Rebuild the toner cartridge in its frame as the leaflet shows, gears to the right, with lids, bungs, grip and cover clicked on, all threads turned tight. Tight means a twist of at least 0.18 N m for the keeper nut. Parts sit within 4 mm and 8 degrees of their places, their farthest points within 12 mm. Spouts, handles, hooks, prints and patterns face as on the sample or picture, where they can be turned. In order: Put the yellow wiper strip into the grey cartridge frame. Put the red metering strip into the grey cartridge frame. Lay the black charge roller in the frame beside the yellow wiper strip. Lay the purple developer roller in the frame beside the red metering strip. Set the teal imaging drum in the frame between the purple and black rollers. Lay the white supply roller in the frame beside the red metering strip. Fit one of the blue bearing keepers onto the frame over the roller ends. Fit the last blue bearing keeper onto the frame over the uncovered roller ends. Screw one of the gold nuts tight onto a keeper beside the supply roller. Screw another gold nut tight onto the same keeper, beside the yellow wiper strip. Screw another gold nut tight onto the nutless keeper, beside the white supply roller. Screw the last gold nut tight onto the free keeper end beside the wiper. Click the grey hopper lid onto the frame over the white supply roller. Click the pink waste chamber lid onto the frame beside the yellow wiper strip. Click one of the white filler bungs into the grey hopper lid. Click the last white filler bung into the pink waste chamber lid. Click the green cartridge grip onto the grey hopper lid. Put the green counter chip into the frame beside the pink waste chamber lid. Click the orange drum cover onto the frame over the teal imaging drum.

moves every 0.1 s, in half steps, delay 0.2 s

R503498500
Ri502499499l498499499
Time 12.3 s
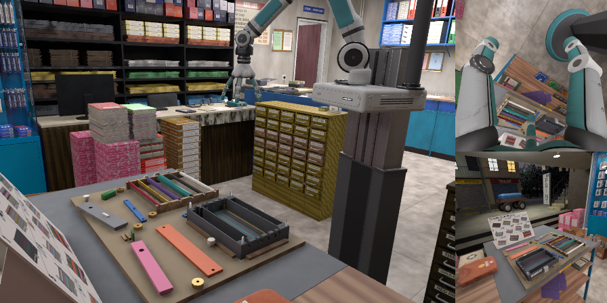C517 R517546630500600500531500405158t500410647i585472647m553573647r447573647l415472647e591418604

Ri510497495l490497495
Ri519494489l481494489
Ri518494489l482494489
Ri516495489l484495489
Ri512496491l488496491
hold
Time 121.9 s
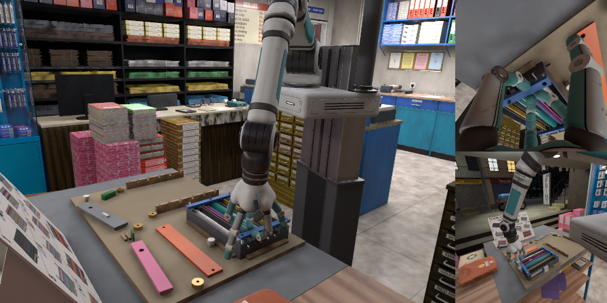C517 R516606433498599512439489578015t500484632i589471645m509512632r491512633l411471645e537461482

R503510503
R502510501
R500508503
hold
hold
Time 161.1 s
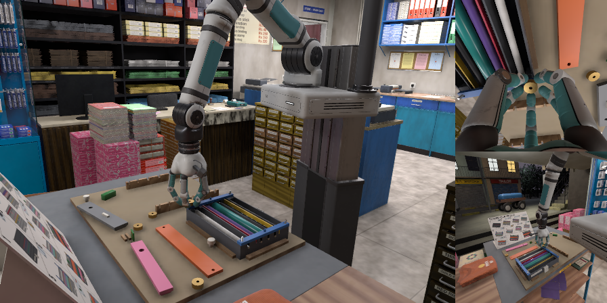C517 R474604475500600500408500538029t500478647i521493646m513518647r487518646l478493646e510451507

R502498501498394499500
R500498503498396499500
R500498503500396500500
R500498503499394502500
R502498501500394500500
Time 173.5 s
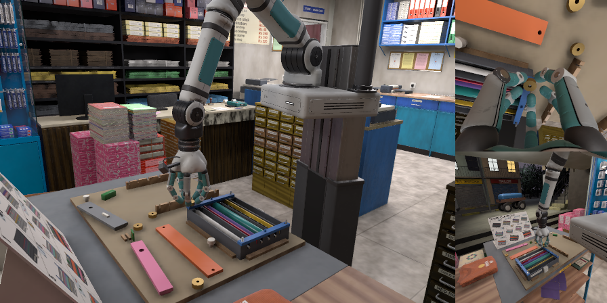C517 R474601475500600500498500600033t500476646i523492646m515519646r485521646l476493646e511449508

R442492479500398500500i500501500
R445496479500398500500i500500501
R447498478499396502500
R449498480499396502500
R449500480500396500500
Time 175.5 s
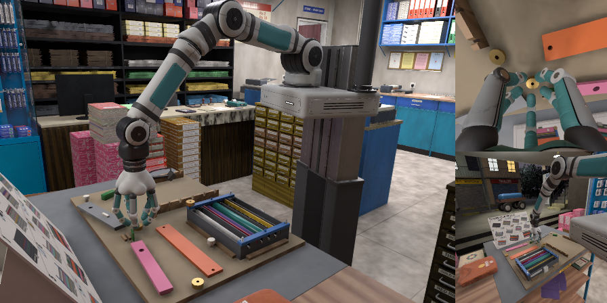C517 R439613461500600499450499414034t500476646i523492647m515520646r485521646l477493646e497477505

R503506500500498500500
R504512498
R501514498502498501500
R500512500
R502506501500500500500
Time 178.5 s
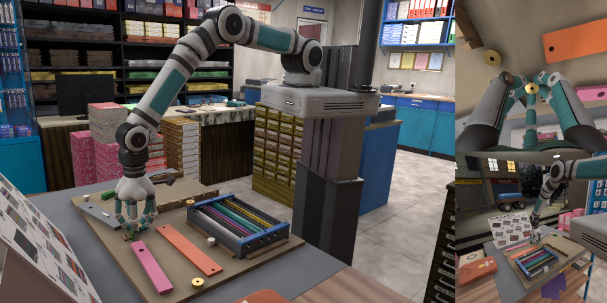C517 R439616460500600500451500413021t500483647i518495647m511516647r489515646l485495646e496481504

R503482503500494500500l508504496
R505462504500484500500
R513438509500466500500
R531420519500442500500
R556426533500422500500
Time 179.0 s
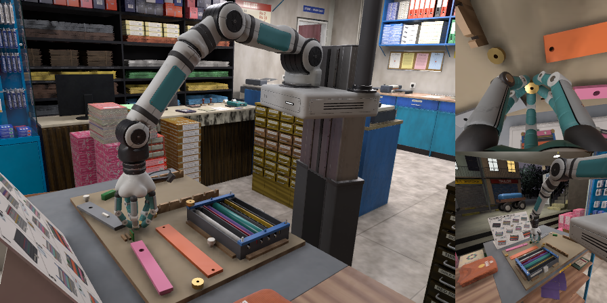C517 R439613460500600500456500410021t500483647i517495647m511516647r489515646l484494646e497477504

R577450545500408500500m495489495
R589474553500400500500
R591490554500396500500
R589498553501396498500
R588500552501396498500
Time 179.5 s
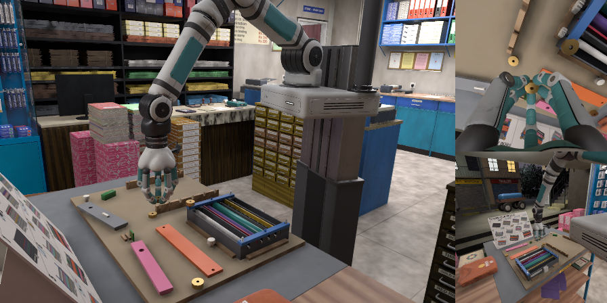C517 R453598468499600500517500401021t500483647i517495647m511516647r489515646l484494646e505455509

R586498550500396500500
R588498552500396500500
R591498554501396498500
R596498557501398498500
R596498557500406500500
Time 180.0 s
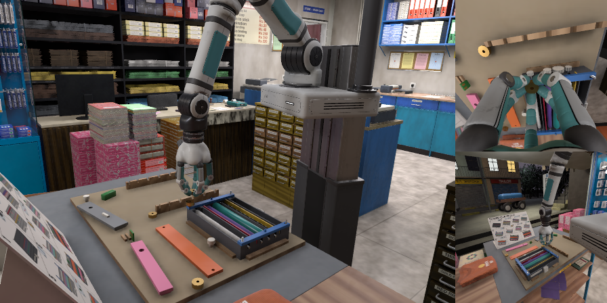C517 R478598483499600499594500467021t500483647i517494647m511516647r489515646l484495646e513444512

R593498554500416500500
R573504544501436498500t500509495m495489493r506490494l507504495
R543512527501464498500
R519514514500484500500
R509508508500492500500
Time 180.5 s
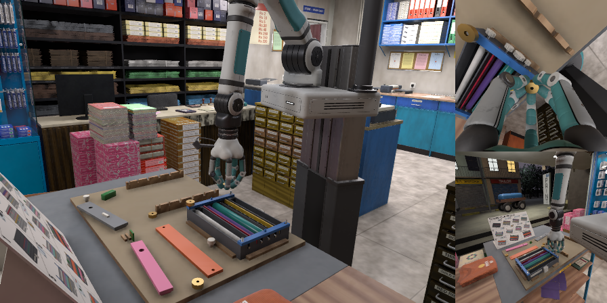C517 R502598496500600500589500545021t500483647i517494647m511516647r489515646l484495646e520437514

R505502504
hold
Rm495489495l507504497
hold
hold
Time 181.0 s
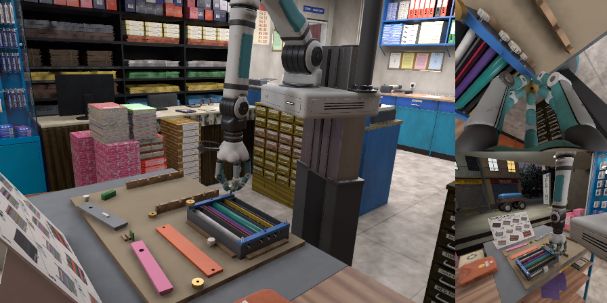C517 R505601498500600500585500552021t500483647i517494647m511516646r489515646l484495646e519438512

hold
R500500503
R499504504
R497506503
R497508503
R500510503
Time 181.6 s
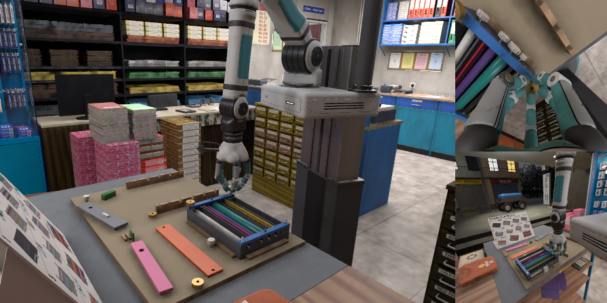C517 R505602498500600500585500552021t500483647i517494647m511516647r489515646l484495646e519439512

R502510504
R502506501
hold
R500502503
hold
hold
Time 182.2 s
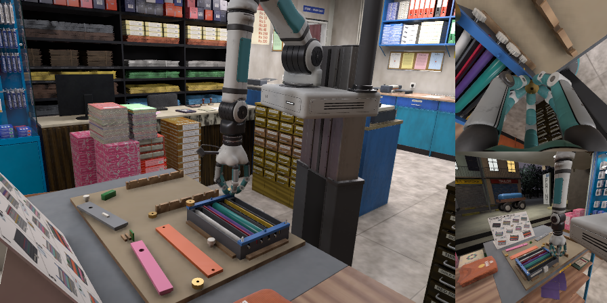C517 R504604498500600500585500552021t500483647i517494647m511516647r489515646l484495646e517441511

R500502503500504500500t499511494i485504492m493486492r508487492l509504495
R500502503498510499500i484504492
R502500501497520500500t499511494r508486492
R502500501499536502500t499511494
R502502501500564500500t499511494
R502502501500590500500
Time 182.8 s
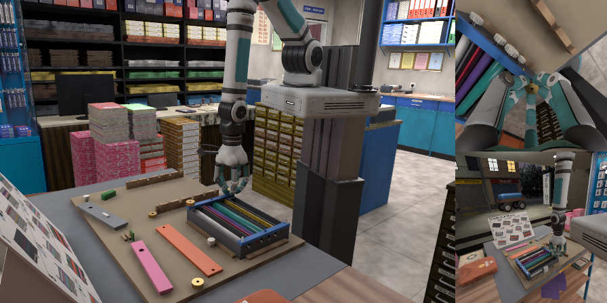C517 R504604498500600499589500546020t500483646i517494647m511515647r489515646l484495646e517441511

R500500503500604500500
R502500501500606500500
R502502501500606500500
R502500501500606500500
R502500501500606500500t499512494i484506491l509503495
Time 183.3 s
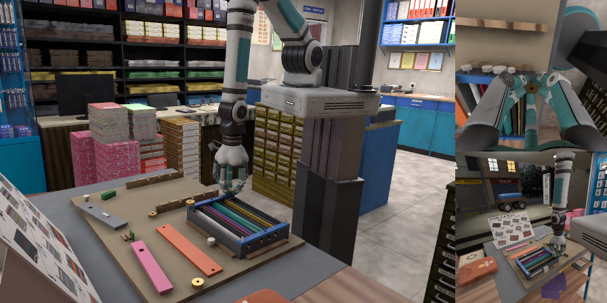C517 R504604498500600500595500469020t500482647i517494647m511515646r489514646l484495646e517441511

R502502501500606500500
R502500501500606500500
R502500501499606502500
R502500501499606502500
R503500500498606499500
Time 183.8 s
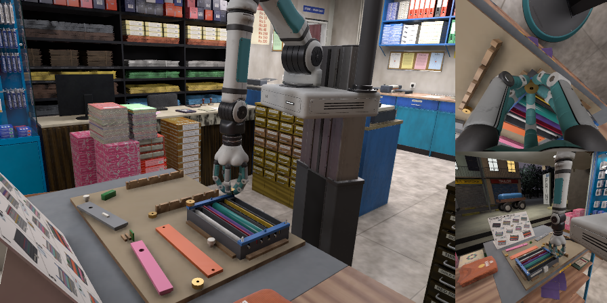C517 R504604498500600500529500404020t500482647i517494647m511515646r489514646l484494646e517441511

R503500500498606499500
R502500501500606500500
R502500501500606500500t499513493r509488492l509506495
R502500501499606502500
R500500500499606502500
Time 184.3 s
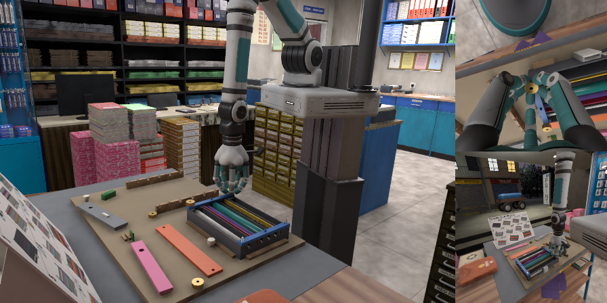C517 R504604498500600500437500422020t500482647i517494647m510515646r489513646l484493646e517441511

R500500500500606500500
R500500500500606500500
R500500500499606502500
R500500500499606502500
R500500500500608500500
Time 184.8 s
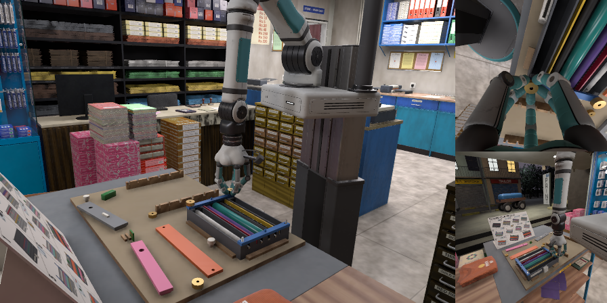C517 R504604498500600500400500508020t500482647i516494647m510515646r489514646l484494646e517441511

R500500500500608500500
R500500500499606502500t499513494i485505491m495487493r508487492l510504495
R500500500499606502500t499512494
R499500502500606500500t499512493
R499500502500606500500t499512493
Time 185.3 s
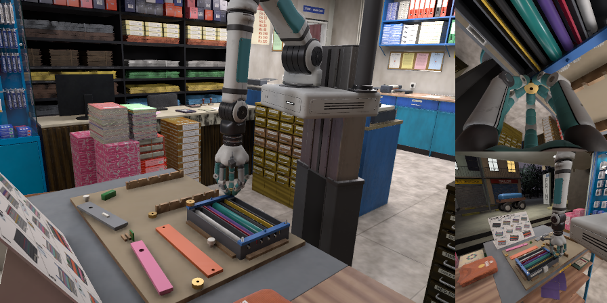C517 R505604498500600500450500587020t500482647i516494647m510515646r489514646l484494646e517441511

R499500502500606500500t499512494
R500500503499606502500t499512494
R502500501499578502500t498512494
R502500501500536500500t498513494
R500500503500510500500t498512494
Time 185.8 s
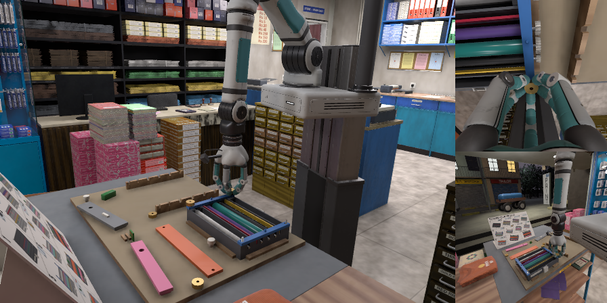C517 R504604498500600500544500590020t500482647i516494647m510515646r489514646l484494646e517441511

Rt498512494
Rt499512494i485504492l509504495
R500500503500498500500t499506497i493502497m497494497r504494497l504502498
R500498503500494500500t500499500i500501500m500500501r500500501l501500500
R500498503500484500500i501500500m501500500r500501500l499500500
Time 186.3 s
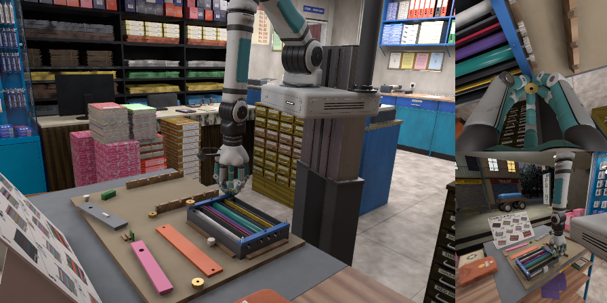C517 R504604498500600500557500582020t500482647i517494647m511515646r489514646l484494646e517441511

R500498503500472500500m501500500
R500498503500446500500t500499499i500499499m501500499r500501499l499500499
R500498503500418500500i501499499m501501499r499501499l499500499
R500498503500402500500t500496499i504498499m503503499r498503499l496499499
R502498504500396500500t500496500i504499500l496500500
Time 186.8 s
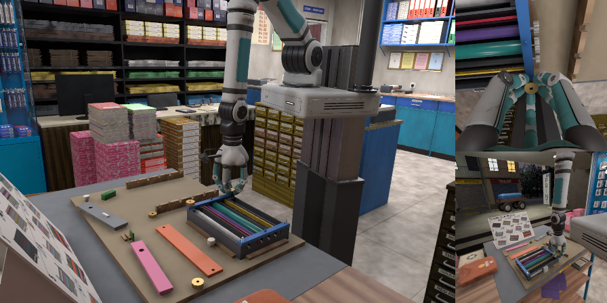C517 R504604498500600500529500596025t500480647i518494647m511517647r488516647l482493647e517441511

R503498503499394502500m502501500l496500500
R502498501499396502500l498500500
R502498501500396500500
R500498503500396500500r501500500l501500500
R500498503500394500500t500501500
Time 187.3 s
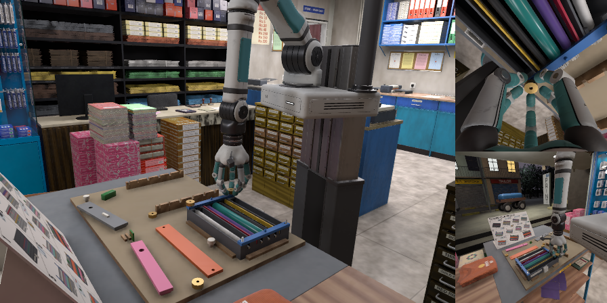C517 R504604498499600500438500579031t500476647i522493646m514519646r486519646l477493646e517441511

R500498503500394500500
R502498501500396500500
R502498501500396500500
R500498503500394500500
R500498503500394500500
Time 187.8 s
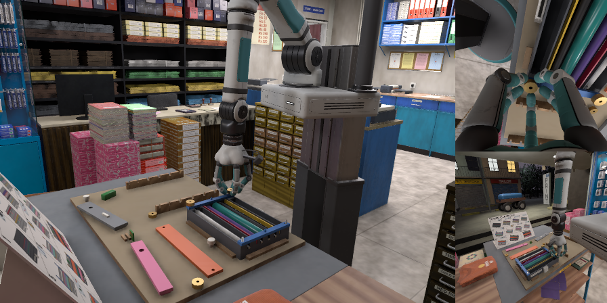C517 R504604498499600500400499503030t500477647i522493647m514519646r486519646l478493646e517440511

R500498503500396500500
R502500501500396500500
R502500501500396500500
R503498503500394500500
R502498504500394500500
